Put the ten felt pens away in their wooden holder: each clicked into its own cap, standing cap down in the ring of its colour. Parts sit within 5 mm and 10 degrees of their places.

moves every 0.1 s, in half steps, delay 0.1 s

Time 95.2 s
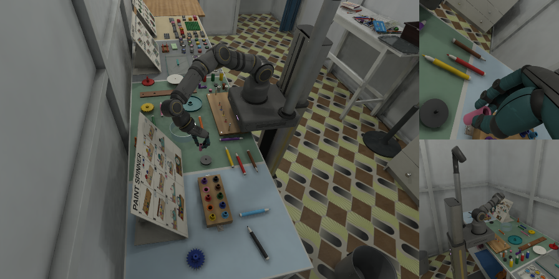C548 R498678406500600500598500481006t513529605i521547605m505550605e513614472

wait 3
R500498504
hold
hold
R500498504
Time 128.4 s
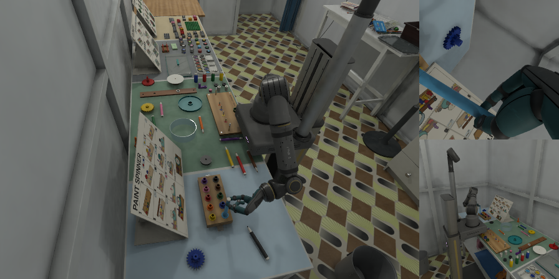C548 R524678342410528532466498406002t511529604i513550605m506538552e558608406

R500516500t502510497i502490497
R498516500t501504499i501497499
R498508502t500499500i500501500
Rt500499500i499501500
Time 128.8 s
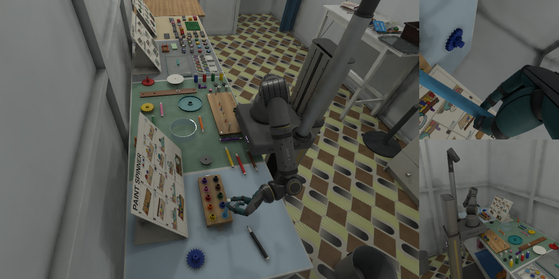C548 R524680341410528532466498406003t511529604i513550605m506538552e558609405

Rt500498500i499501500
Rt500498500i499502500
Rt501494500i500506500m500500501
Rt501492500i500508500m500500502
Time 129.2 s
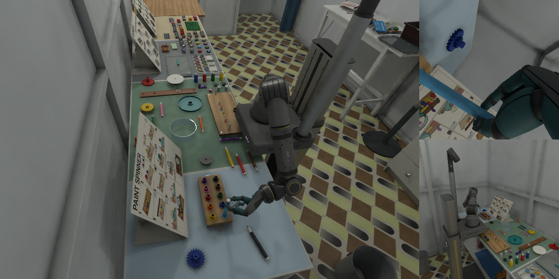C548 R524680342410528532466498406006t510526604i513552606m506538552e558610405

Rt502494500i500506500m500499506
hold
Rm499500505
Rm499500505
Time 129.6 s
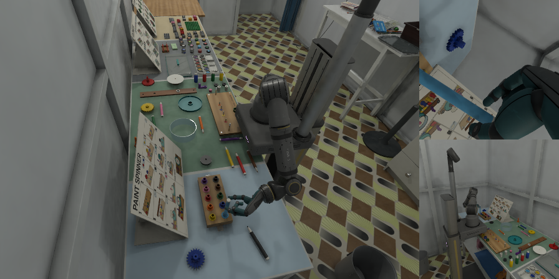C548 R524680342410528532466498406016t512520604i513560606m506537557e558610405

Rm500500502
Rm500500502
Rm500500501
hold
Rm500500501
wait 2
R498484502
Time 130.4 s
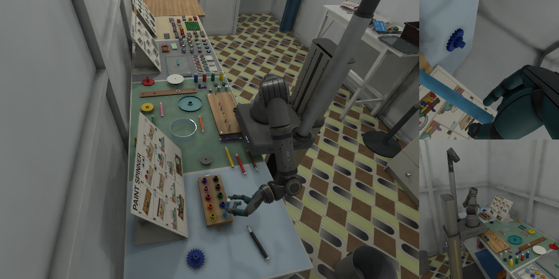C548 R524680342410528532466498406016t512519604i513560606m505537562e558610405

R500466504500502498500
R500448516498506496500
R504440532494514494500
R507452554488524490500
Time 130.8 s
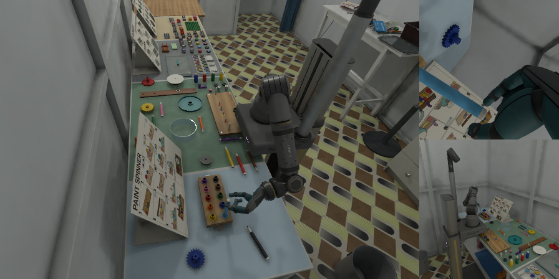C548 R524675343410530533465498407016t512519604i513560606m505537562e558607407

R511472574486534486500
R511494586484540484500
R513508590482542482500
R511518590482542482500
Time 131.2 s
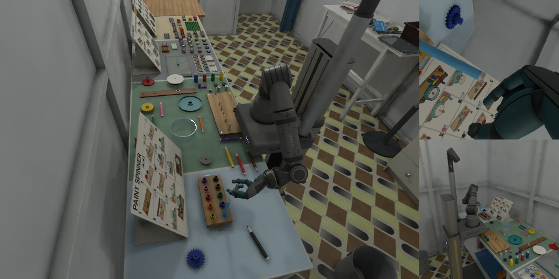C548 R526671355420539546448494415016t512519604i513560606m505537562e558600412

R513526592482542482500
R511532592482542482500e482488518
R511536594482542482500e480490518
R511540594482542482500
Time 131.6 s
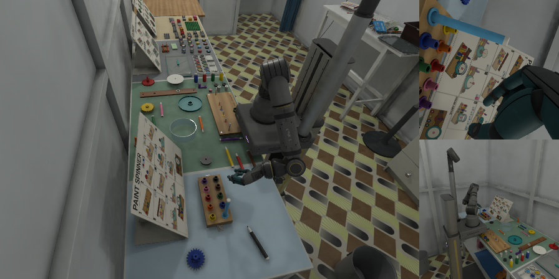C548 R529676370437552558429491430016t512519604i513560606m505537562e556597415

R511542594482542482500
R511546594482542482500
R511548592482542482500
R511552594482542482500
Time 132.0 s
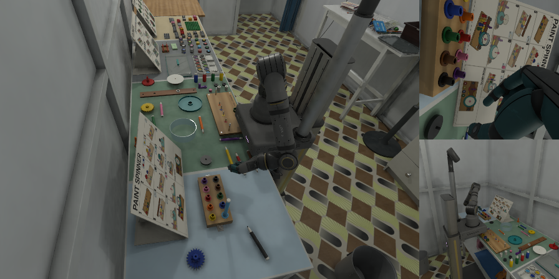C548 R532684386457564564414493450016t512519604i513560606m505537562e553595419

R511554592482542482500
R509554582484538484500
R507550568486530486500
R505546548492522490500
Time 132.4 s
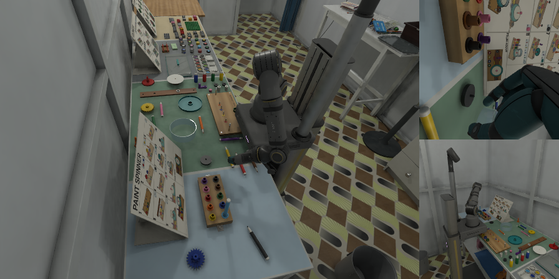C548 R534693401479574564404497471016t512519604i513560606m505537562e550593422

R502538532494514492500
R500524516
hold
R500502502500500500500
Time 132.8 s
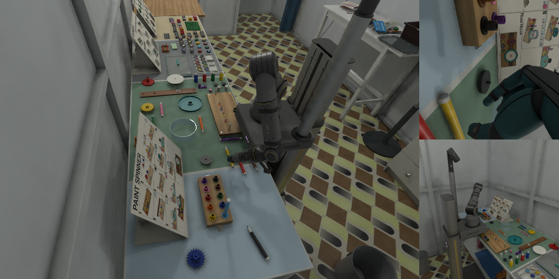C548 R535699406487577563402500479016t512519604i513560606m505537562e548595422

hold
hold
R498500502
R498512502t500501500i500497499e490512494
R498534504500498500500t501505499i501493498m500500499e484528480
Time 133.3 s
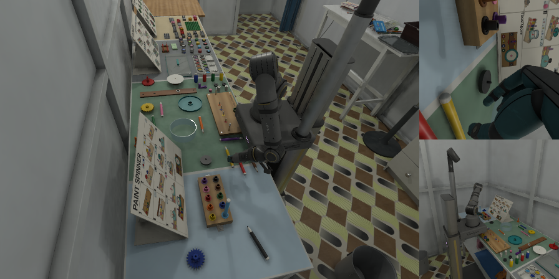C548 R535699406487577563402500479016t512519604i513560606m505537562e548595421

R498554504t500502500i500497500m500500501
R498560504t500502500i500498500m500499500
R500552502t500505499i500496499m500500498
R500538502t500503500i500497500m500501500
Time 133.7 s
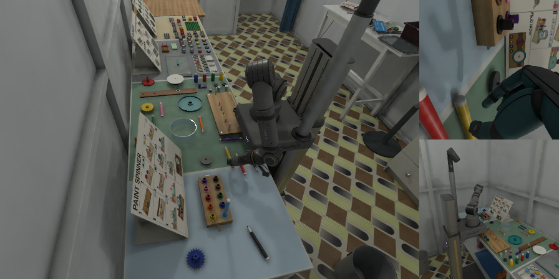C548 R535706406486576563402500479012t513522604i513556605m505536562e545601417

R500524500t500503501i500498501m500500501
R498512502i500499501
Rt500503500i500496500
Rt500505500i500495500
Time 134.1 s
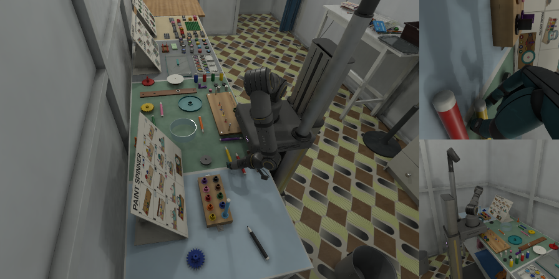C548 R535712406486576563402500478007t512525605i513553605m505536562e545605414

Rt501506500
Ri501494500
Rt501503499i501495499
Rt501507497i502490496m500500498
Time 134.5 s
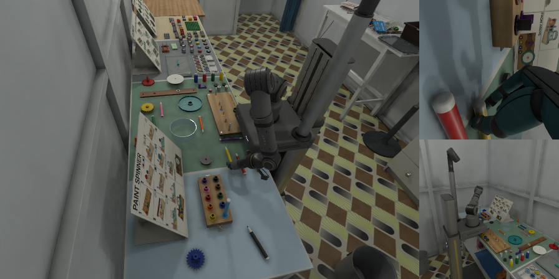C548 R535711406486576563402500478003t512528605i513551606m505536563e545605414

R500500504t502512495i503486494m500500497
R500486502
R500468500498498498500t501512496m500500497
R496444494494496496500t501510497i501489496m500500497
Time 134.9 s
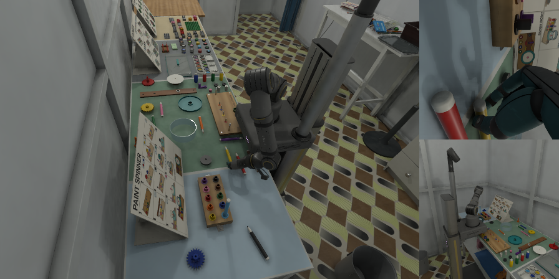C548 R535711406486576563402500478001t513529604i514550605m505536560e545605414

R492424486490494492500t501507498i500493498
R486410470480490486500t501506498m500500497
R477404456474488480500t501508498i501492498
R473408448468484476500t501509498i501490497m500500497
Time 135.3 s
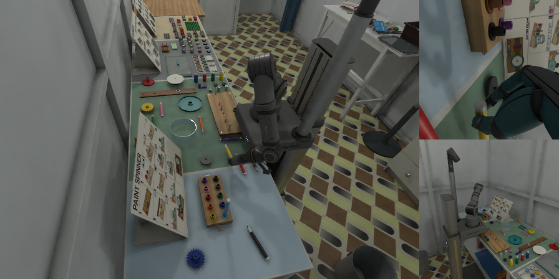C548 R534700403487580558403502475002t513529604i513550606m505536557e547594423

R471416444466482474500t501510497i502489496
R473424444466482474500t501509497i502491497m500501498
R473432444466482472500t501506498i501494498
R473436444464482472500m500501500
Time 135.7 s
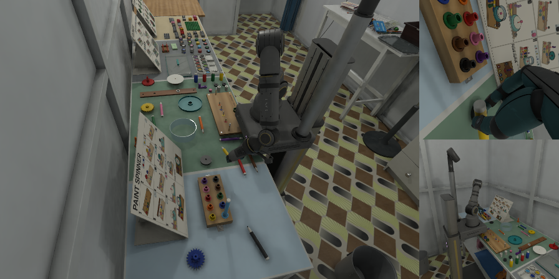C548 R530686394495591541407510465002t513528604i514550605m505537554e554582439

R471440442464482472500m500500501
R471444442464482474500
R469448442464482474500t501508498i501493498
R469452444464482474500t501507498
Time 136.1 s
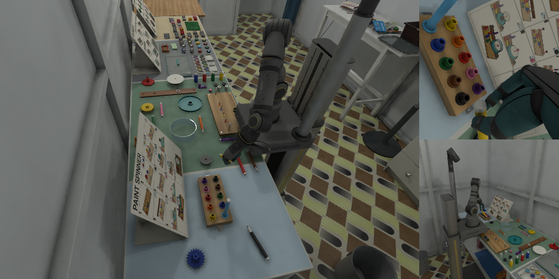C548 R527677383507597522413516453003t513528604i513550605m506537554e561578448

R469454446464482474500i501494498e476502522
R471456444464482474500i501492498
R471458444464482474500t500509497i501491497
R471460442464482474500t501510497i502490497m500500499
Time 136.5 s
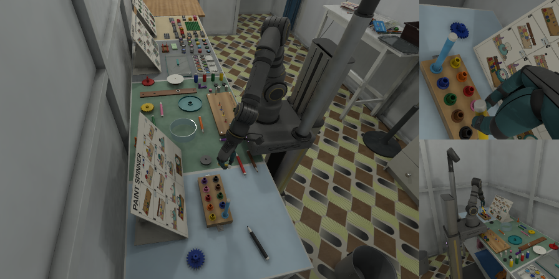C548 R523669373520598503421518441003t513528604i513550606m506537555e558578451

R469462442464482474500t501511497i502489496
R469466442464482472500t501512496i502488495
R469470442464482472500t501513496i501487495m500501499
R471474444464482472500
